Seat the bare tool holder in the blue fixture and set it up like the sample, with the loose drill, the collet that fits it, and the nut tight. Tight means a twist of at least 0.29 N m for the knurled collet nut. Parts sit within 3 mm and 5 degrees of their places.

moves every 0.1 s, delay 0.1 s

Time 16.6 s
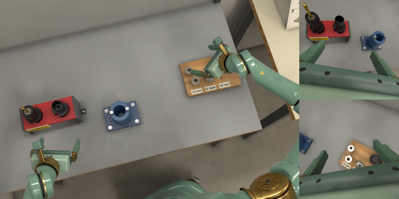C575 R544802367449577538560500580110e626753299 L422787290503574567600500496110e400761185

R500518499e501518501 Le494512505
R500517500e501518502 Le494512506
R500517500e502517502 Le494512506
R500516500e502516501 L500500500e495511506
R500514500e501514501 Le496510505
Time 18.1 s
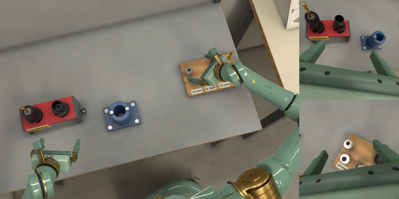C575 R543823367449577538560500580110e628773301 L422787290503574567600500496110e393775193

hold
hold
hold
hold
L497505511500499500500
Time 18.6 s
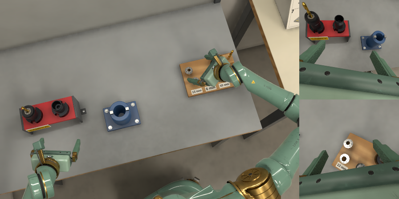C575 R543824367449577538560500580110e628774301 L422787290503574567600500496110e393776193

L493510522500497500492
L490515533500495500500
L488517540500494500487
L488518543500494500500
L489517540500494500491
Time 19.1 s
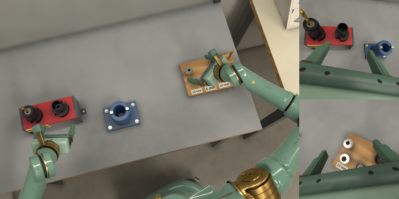C575 R543824367449577538560500580110e628774301 L418794306498574567600500503089e396780204

L491514532500495500500
L493510522501496500500
L496505511
hold
hold
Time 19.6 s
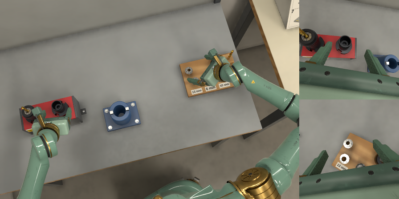C575 R543824367449577538560500580110e628774301 L414800318494574567600500510080e400783215

R501500500
hold
hold
hold
L500499499
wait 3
L498508504500501500496
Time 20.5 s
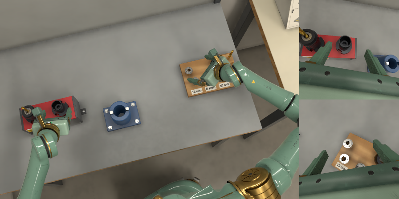C575 R543824367449577538560500580110e628774301 L414800318494574567600500510080e400783215

L495517510500503500488
L494525515500505500500
L493529518500505501500
L494528518500504501500
L496524517
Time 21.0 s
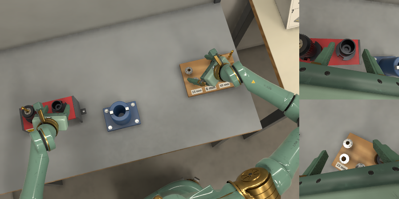C575 R543824367449577538560500580110e628774301 L411811325498575567600500503068e403787218

L498518514500501500500
L500513511500501500497
L500506506
hold
hold
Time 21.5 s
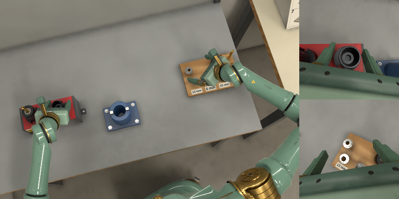C575 R543824367449577538560500580110e628774301 L410819331499575566600500501065e407789223

L500499499501499500460
L500500499500499500460
L500500500500500500461
hold
hold
hold
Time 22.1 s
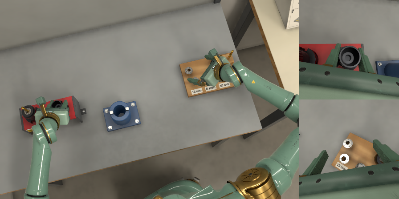C575 R543824367449577538560500580110e628774301 L410819331499574567600500501040e407789223

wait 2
L500488499
L500474499
L500456501501502501500
L502444499501505501500
L504443498501509500500
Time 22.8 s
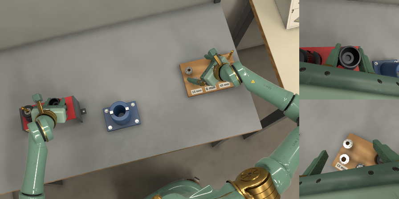C575 R543824367449577538560500580110e628774301 L410805331501575566600500498040e404782225

L506448498501513500500
L511460497501516500500
L517471496501517500500
L521482495501517500500
L523489494501517500500
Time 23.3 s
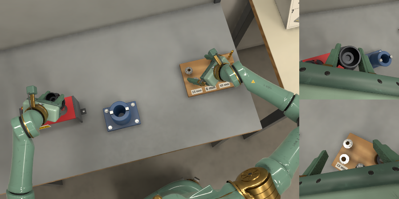C575 R543824367449577538560500580110e628774301 L417788330520575563595500470040e402772227

L525493493501517501500
L526496493500517501500
L527497493500517500500
L526497492500517500500
L526498492500517500500
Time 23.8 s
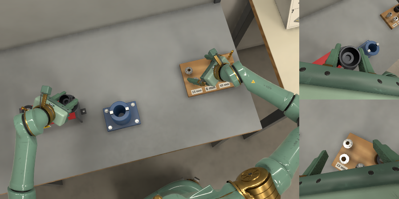C575 R543824367449577538560500580110e628774301 L430787327537574555583500444040e403772229

L526498492500517500500
L525498492500517500500
L523497492500516500500
L519497493500512500500
L513498495500508500500
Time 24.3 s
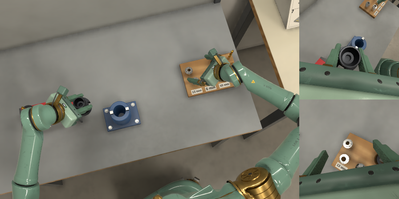C575 R543824367449577538560500580110e628774301 L444788323553574541561500421040e405771233

L506497496
L502496498500501500500
L500496498
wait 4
L501497498
hold
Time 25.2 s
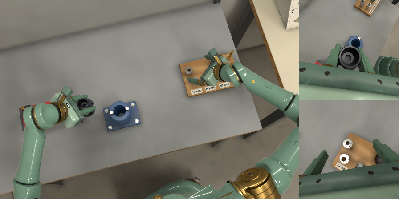C575 R543824367449577538560500580110e628774301 L445788323554574539558500419040e405771234

hold
hold
L512496501
L527497503
L541498505e513509515
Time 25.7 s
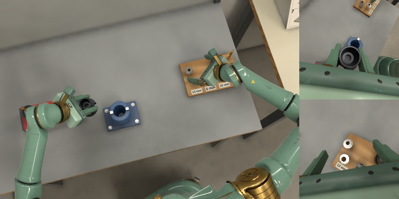C575 R543824367449577538560500580110e628774301 L451788324554574539558500419040e407771235

L547501507e517511518
L544511507e518513515
R500498499501500500500 L536521505e516516509
L522532501e511520501
L509538500e507522495
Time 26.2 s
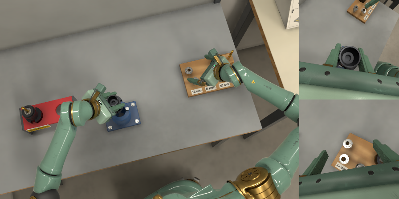C575 R543824367449577538560500580110e628774301 L471796327554574539558500419040e415778242

L501540499e505521492
L499536498e504518492
L499526498e503512494
L499517498e502508496
L499510499e501505497
